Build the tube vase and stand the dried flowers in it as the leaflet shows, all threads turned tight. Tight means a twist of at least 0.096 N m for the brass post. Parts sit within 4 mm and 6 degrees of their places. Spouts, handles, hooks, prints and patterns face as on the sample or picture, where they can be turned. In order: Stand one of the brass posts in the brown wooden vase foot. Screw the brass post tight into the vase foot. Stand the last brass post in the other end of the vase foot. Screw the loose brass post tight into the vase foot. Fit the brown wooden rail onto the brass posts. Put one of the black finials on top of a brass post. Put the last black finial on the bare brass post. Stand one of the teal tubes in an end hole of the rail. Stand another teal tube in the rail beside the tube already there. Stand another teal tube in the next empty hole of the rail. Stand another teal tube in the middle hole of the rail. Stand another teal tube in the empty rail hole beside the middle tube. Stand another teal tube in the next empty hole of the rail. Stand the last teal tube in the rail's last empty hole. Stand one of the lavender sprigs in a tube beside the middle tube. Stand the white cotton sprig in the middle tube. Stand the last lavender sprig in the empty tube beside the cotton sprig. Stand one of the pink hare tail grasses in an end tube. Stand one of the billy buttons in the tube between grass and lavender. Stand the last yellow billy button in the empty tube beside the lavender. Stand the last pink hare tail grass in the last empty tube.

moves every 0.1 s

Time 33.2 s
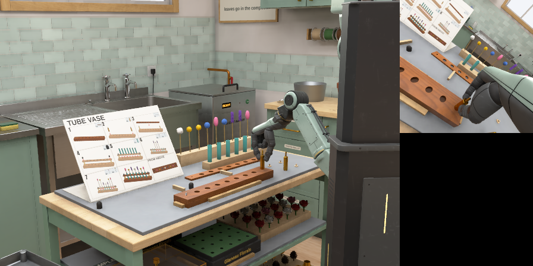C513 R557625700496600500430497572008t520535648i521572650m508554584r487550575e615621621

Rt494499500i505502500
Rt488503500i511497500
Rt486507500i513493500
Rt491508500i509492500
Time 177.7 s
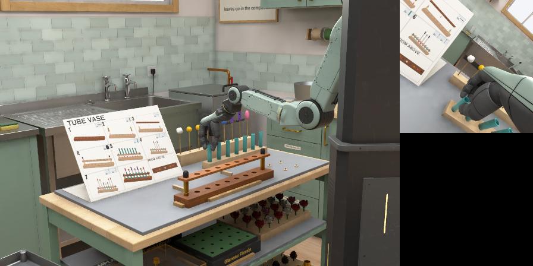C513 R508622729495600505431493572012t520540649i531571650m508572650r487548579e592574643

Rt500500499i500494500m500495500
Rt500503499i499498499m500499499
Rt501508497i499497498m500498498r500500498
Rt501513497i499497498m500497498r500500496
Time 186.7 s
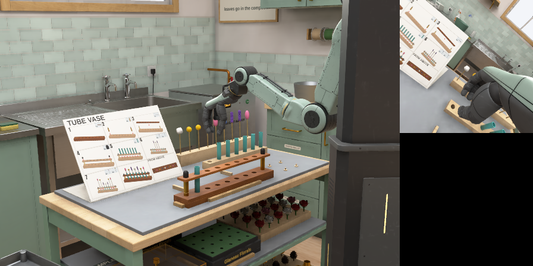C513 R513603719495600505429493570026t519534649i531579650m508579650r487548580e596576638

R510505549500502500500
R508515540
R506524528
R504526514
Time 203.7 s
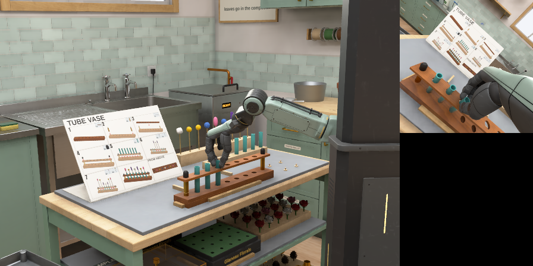C513 R513617654496600507425492565008t520543649i530569650m508571650r487552567e623581613

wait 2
Rt501505499i500498499m500497499
Rt500501500i500500499m500500501
Rt500499500i500501500m500501500
hold
Rt500499499i500501500m500501499
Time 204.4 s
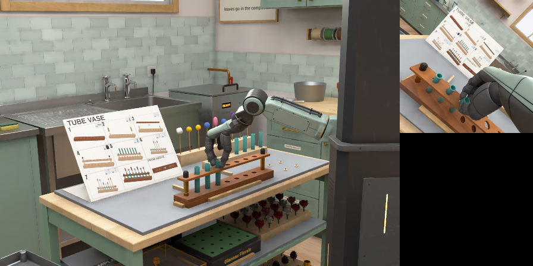C513 R513617654496600507425492565011t520541649i531570650m508572650r487552567e623581613

Rt500499500i500501500m500501500
Rt500495500i500506500m500505500r500500501
Rt500493500i500508500m500507500r500498505
Rm500505500r500499506
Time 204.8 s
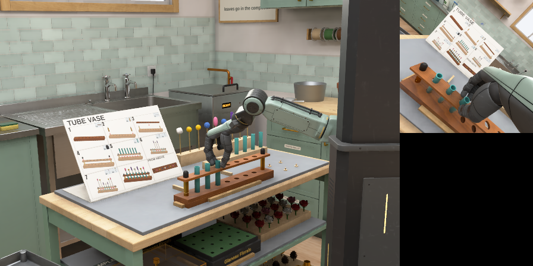C513 R513617654496600507425492565020t520537649i531575650m508577650r487551569e623581613

Rr500499506
Rr500499506
Rr500499506
R500492500r500498505
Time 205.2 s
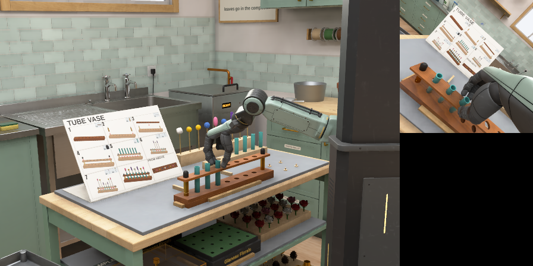C513 R513617654496600507425492565026t519533648i531579650m508579650r487549577e623581613

R500479500
R501469503
R503466510
R505473523500501500500
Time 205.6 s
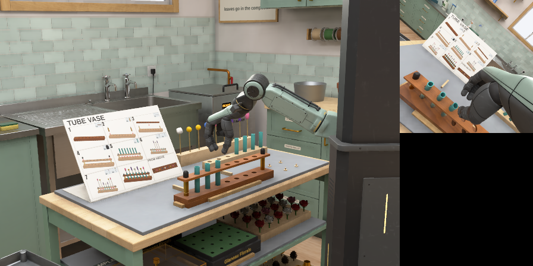C513 R514603658495600508425491565026t519533648i531579650m508579650r487548580e619582614

R507486537500502500500
R510496547500502500500
R511500552500503500500
R512501553500503500500
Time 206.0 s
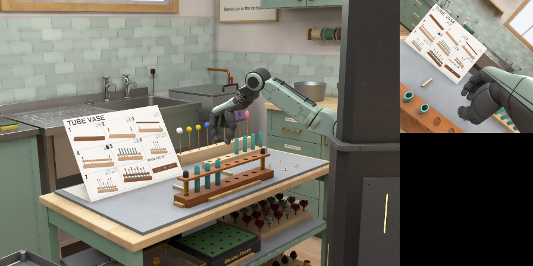C513 R519601679495600507427492568026t519533648i531579650m508579650r487548580e615581616

R511501553500503500500
R511501553500503500500
R511501553500503500500
R511501552
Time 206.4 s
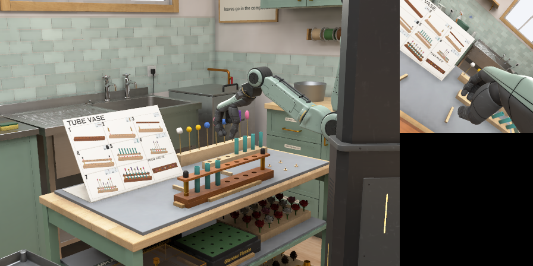C513 R524602702495600506430493571026t519533648i531579650m508579650r487548580e608581624

R512501552501503500500
R512501552501503500500
R511501552500503500500
R511501553500503500500
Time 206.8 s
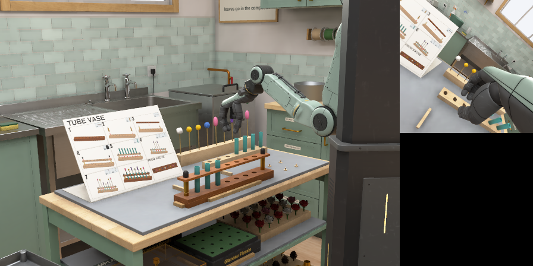C513 R530602725495600505433493574026t519533648i531579650m508579650r487548580e603578636

R511501553501503500500
R511501552501503500500
R511502552500503500500
R510510545
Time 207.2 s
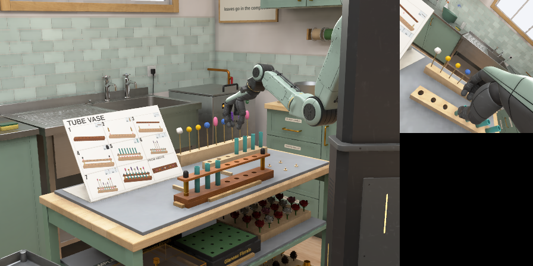C513 R536603749496600505436494576026t519533648i531579650m508579650r487548580e599573651

R508521535501502501500
R504527522
R501526510501501500500
R500519502
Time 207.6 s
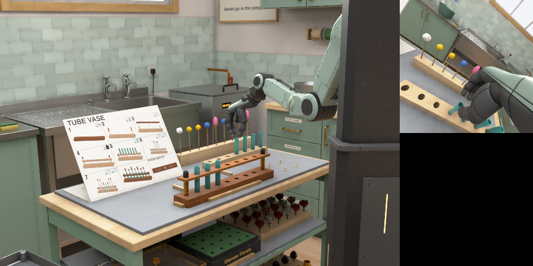C513 R538614757495600505437493577026t519533648i531579650m508579650r487548580e599570657

hold
hold
hold
hold
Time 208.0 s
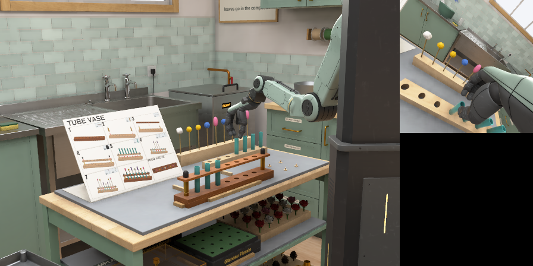C513 R538615757495600505437493577026t519533648i531579650m508579650r487548580e599570656

R501506500t500503500i500497500m500496500
R501512500t500504500i500496500m500495500
R501513500t500504500i500496500m500495500
R501511500t500504500i500496500m500495500
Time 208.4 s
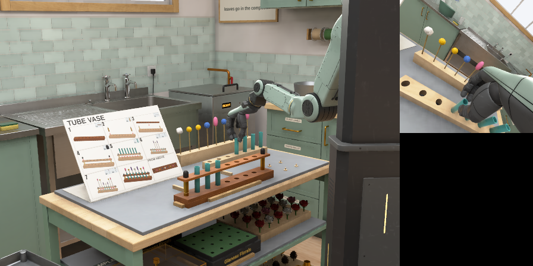C513 R538620757495600505437493577018t520537648i531575650m508574650r487548580e599570656

R500507500t500504500i500496500m500495500
R500505500i500496500m500495500
Rt500504500i500495500m500495500
R500501500t500499500i500495500m500500499
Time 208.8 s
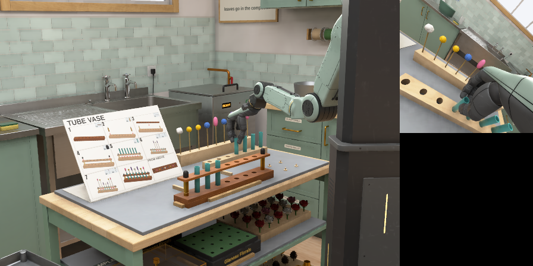C513 R538621757495600505437493577011t520540649i531570650m508569651r487548580e599570656

Ri500497500m500501499
Rt500505499i500500499m500497499
R500498500t501508498i499500499m500495499r500500497
R500486500t501507499m500496500r500500496
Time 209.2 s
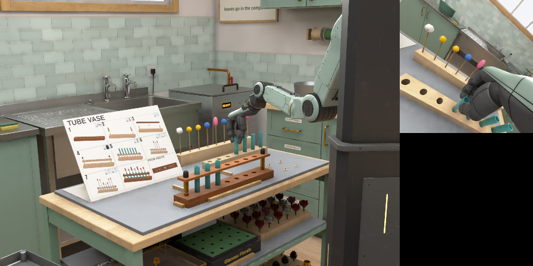C513 R538621757495600505437493577010t520540649i531570650m508569650r487548579e599571656

R500472500i499498500m500497499
R500460498t500506498i500497499m500496498r500500496
R499453494t500507498i500496499
R497453484500499499500t500508498m499495498r500500497
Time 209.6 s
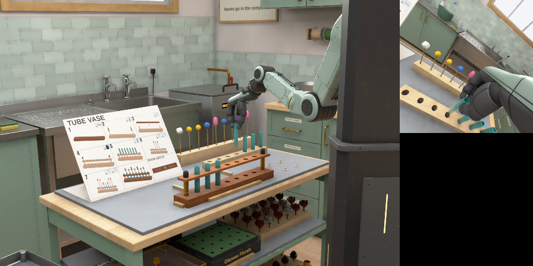C513 R537602755495600506437492577009t520541649i531569650m509568650r487548574e599570657

R495459472t501509497m499495498r500501497
R494471461500498500500t501510497r500501497
R493483453499497500500t501510497i499495498m500494497r500501497
R492490449499497500500m500494498r500501497
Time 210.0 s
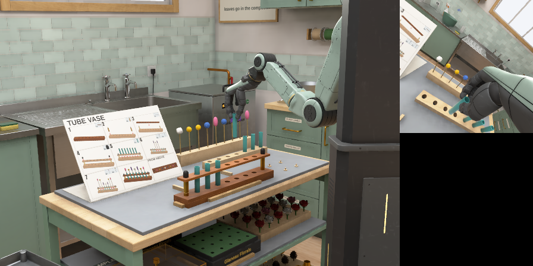C513 R534591737495600506435492575007t520542648i531569650m508568650r487549570e599573649

R492494448499497500500
R492495447499497500500
R491495448499497499500i499496499r500502499
R491495447499497499500
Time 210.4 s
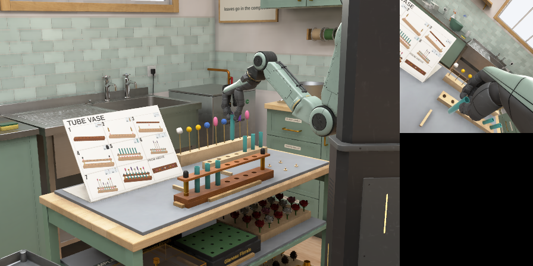C513 R531589717495600506432492573007t520542648i531569649m508567650r487550568e602578636

R492496447499497500500
R492495448499497500500
R492495448499497500500
R492495448499497500500
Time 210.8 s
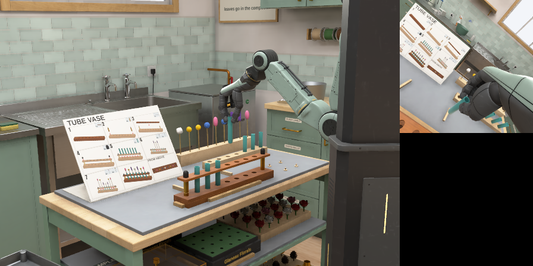C513 R526586691495600506429492570007t520542648i531569650m508567650r487552568e607580625

R492495448499497500500
R491497448499497500500
R492501450499497500500
R494511461499497500500
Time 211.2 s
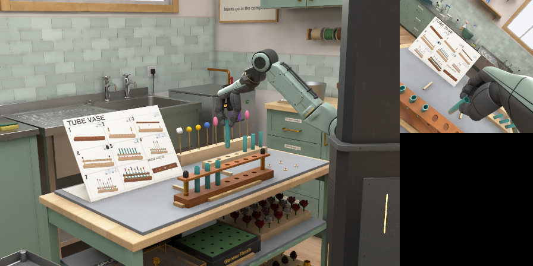C513 R522586669494600506426492567007t520542648i531569650m508567650r487552568e612581618

R496521473
R498525485
R499522494t501508498
R500513499t501507498i499497499m500495497
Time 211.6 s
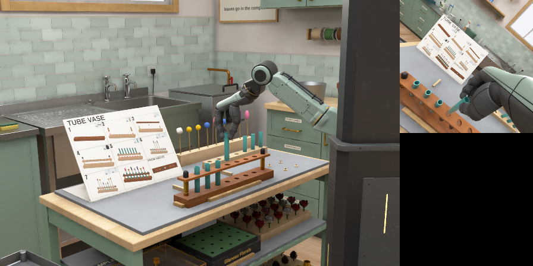C513 R521595664495600505425492566007t520542648i531569650m508567650r487552568e619582614

R500504500t501506498
hold
hold
R501501500499500500500
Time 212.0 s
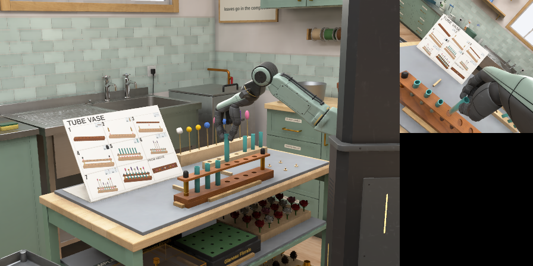C513 R521596664494600505425493566008t520541648i531569650m508567649r487552568e619582613

R502503500
R502505500499499501500
R501506500
R501506500500500500500
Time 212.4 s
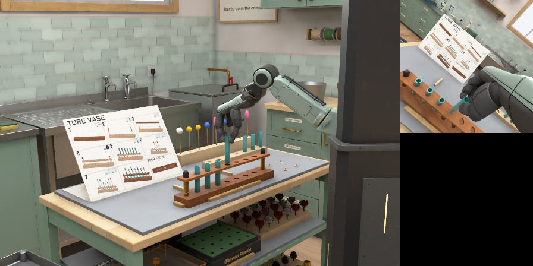C513 R522598663494600504425493565008t520541648i531569650m508567649r487552568e621582613

R500507500t501508498
R500507500
R500507500
hold
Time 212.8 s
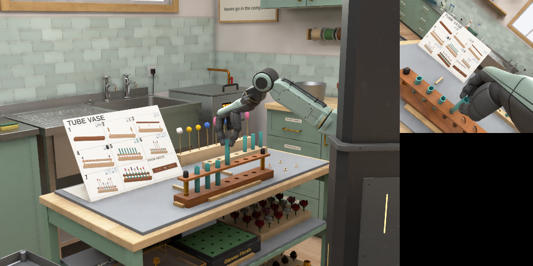C513 R522601663494600504425493565008t520541648i531569650m508567649r487552568e622581612

hold
hold
R500508500
R501517500
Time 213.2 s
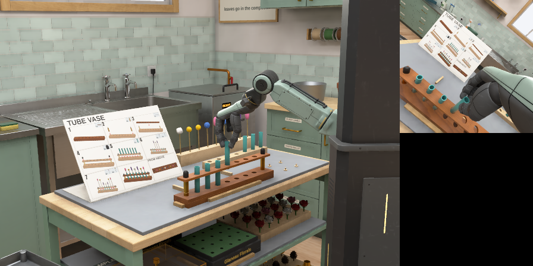C513 R522604663494600504425493565008t520541648i531569650m508567649r487552568e623581612

R501525500
R500529500
R500525500t500509498i499496499
R500517500t500510498m499495498
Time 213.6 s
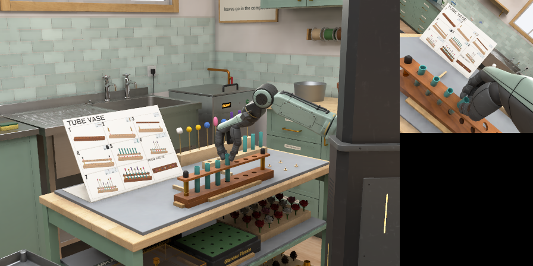C513 R522615664494600504425493565008t520541648i531569650m508567649r487552568e627581610

R500510500
R501506499
R501503499t501508498
Rt501506498i499497499m500496498
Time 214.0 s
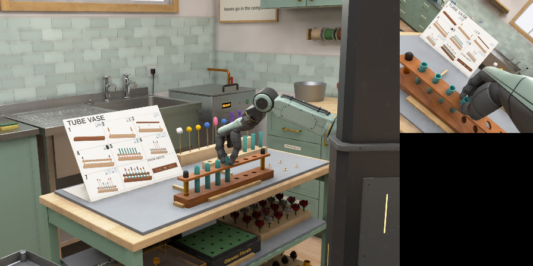C513 R522617663494600504425493565007t520541649i531569650m508567650r487552568e628581610

R500500500
hold
Rt500505499i500498499m500497499
Rt500502500i500499500m500499500
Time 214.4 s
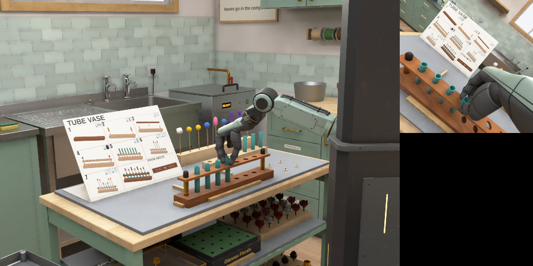C513 R522617663494600504425493565008t520541649i531569650m508567650r487552568e628581610

Rt500499500i500501500m500501500
hold
Rt500499500i500501500m500501500
Rt500499500i500501500m500501500
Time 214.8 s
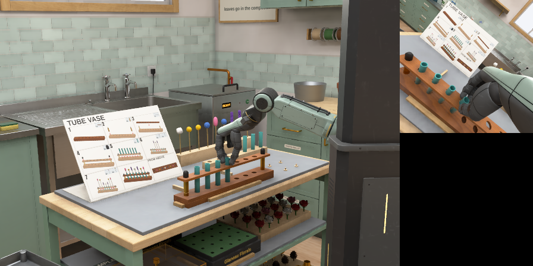C513 R522617663494600504425493565011t520539649i531570650m508568650r487552568e628581610

Rt500497500i500504500m500503500
Rt500494500i500507500m500509500r500499503
Rt500494500i500507500m500509500r500499506
Rt500497500i500505500m500507500r500499506
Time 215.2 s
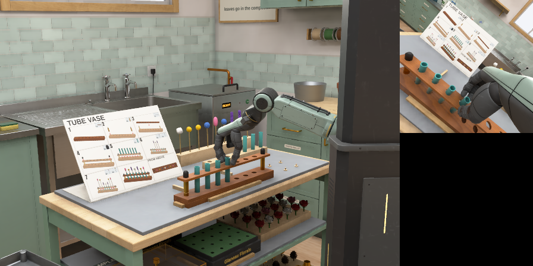C513 R522617663494600504425493565023t520534649i531576650m508576650r487551570e628581610

Rr500499507
Rr500499506
R500497500r500498505
R500486500
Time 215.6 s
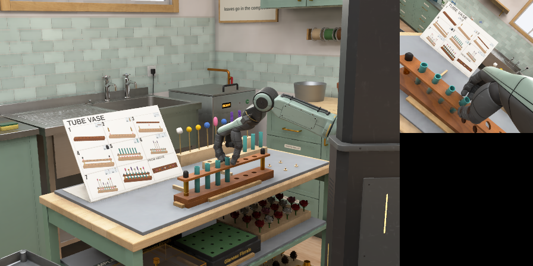C513 R522616663494600504425493565026t520533649i531579650m508579650r487549579e628581610

R500473501
R502466507
R504467516500501500500
R506479531500502500500
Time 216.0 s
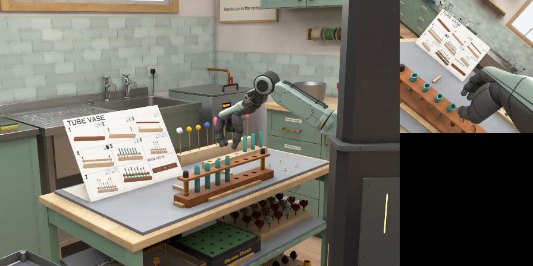C513 R524602668493600504425492566026t520533649i531579650m508579650r487548579e623581611

R509492544500502500500
R511499551501503500500
R512500552501503499500
R512501552501503499500
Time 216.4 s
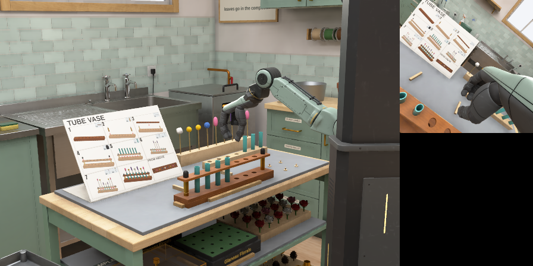C513 R529601691494600504428493569026t520533649i531579650m508579650r487548579e616582616

R512501553501503500500
R512500553501503500500
R512500553501503500500
R512501552501503500500
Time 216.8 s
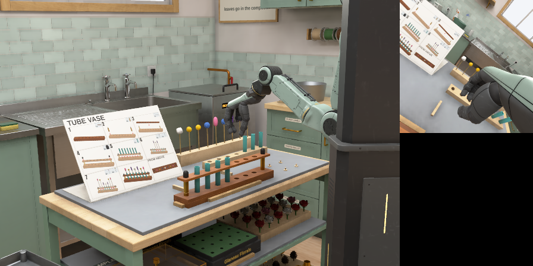C513 R535602714494600505431493572026t520533649i531579650m508579650r487548579e609580627

R512501552
R512500553501503499500
R512500553501503499500
R512500552501503500500
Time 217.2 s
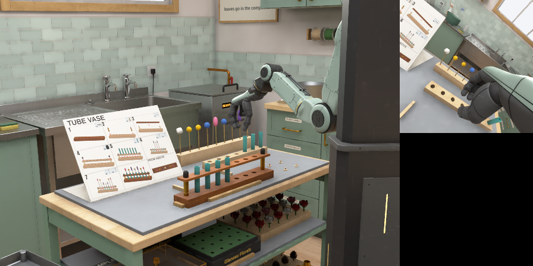C513 R540602735495600505433493574026t520533649i531579650m508579650r487548579e604577642

R512501552501503500500
R511502552501503500500
R511505550501503500500
R509515541
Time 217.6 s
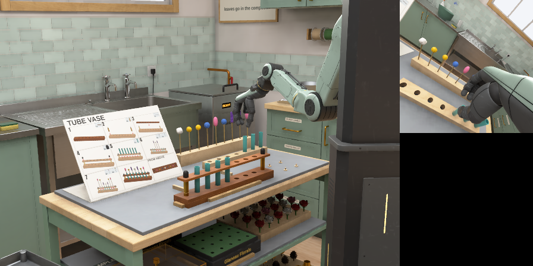C513 R546603758495600505436493577026t520533649i531579650m508579650r487548579e602570658

R506524530501502500500
R503527516
R501523505
R499514499
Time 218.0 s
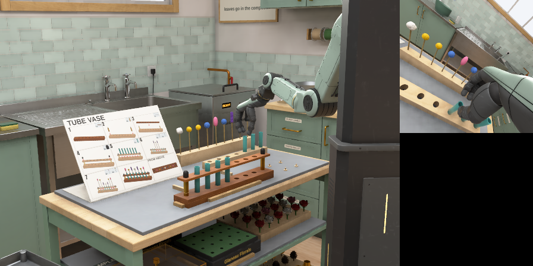C513 R548615767495600505437493578026t520533649i531579650m508579650r487548579e602567663

hold
hold
hold
R500507500t500503500i500498500m500499500
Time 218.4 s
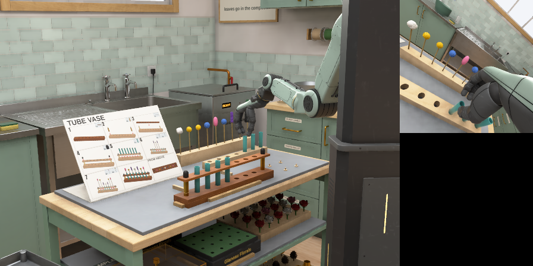C513 R548615767495600506438492578026t520533649i531579650m508579650r487548579e602568662

R500513500500500499500t500506500i500495500m500495500
R500513500i500495500
R500509501t500505500i500495500m500495500
R500507500t500505500i500495500m500495500
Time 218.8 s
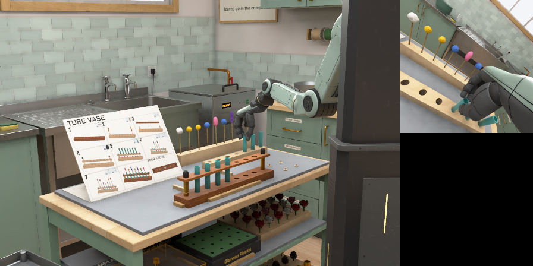C513 R548620767496600506437493578015t520539649i531574650m508574650r487548579e602568662

R500505500t500505500i500495500m500495500
Rt500502500i500494500m500495500
Rt500502499i500499499m500499499
Rt500507498i499498499m500499499r500500499
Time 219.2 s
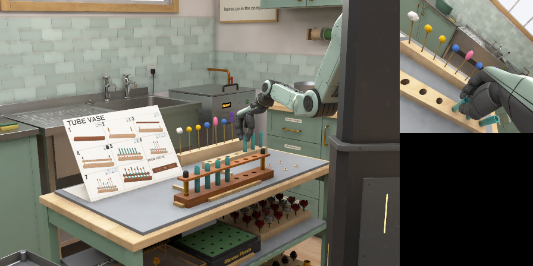C513 R548621767496600506437493578010t520541649i531569650m508570650r487548579e602568662

Rt501512496i499498498m500497498r500500496
R500499500i499496498
R500488500i499495499m500495498r500500496
R500473500i499494499r500500497
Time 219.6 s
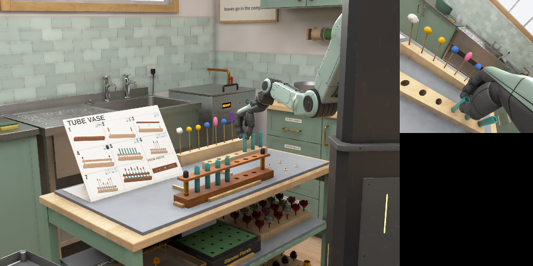C513 R548618767496600506437493578008t519543648i531570650m508571650r487548575e602568662

R500459499r500500497
R499453495r500501497
R498454485500499500500
R496460473i499495498r500501497
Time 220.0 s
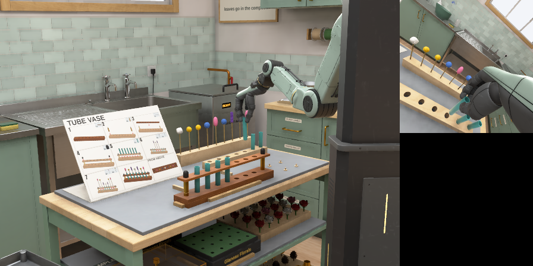C513 R547600764496600507437492577008t519543648i531569650m508571650r487549572e601568662

R494473461499499500500
R492485453499498500500r500501497
R492493450
R492496449499498500500
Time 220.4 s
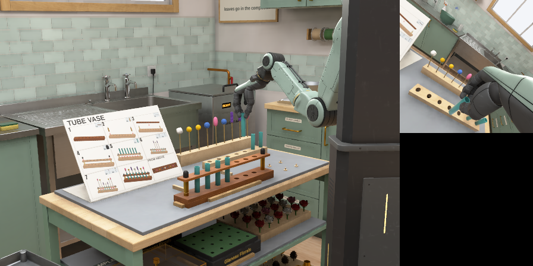C513 R544592745495600507436492576008t519543648i531569650m508571650r487550568e602573650

R492498448t502509498r500502499
R492498448499499499500
R491498448499498499500
R491498448
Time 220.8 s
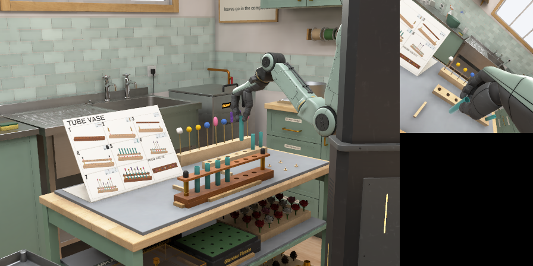C513 R539590719496600507434492575008t519543649i531569650m508571650r487552567e605578635

R492498449499498500500
R492497449
R492497448499498500500
R492498448
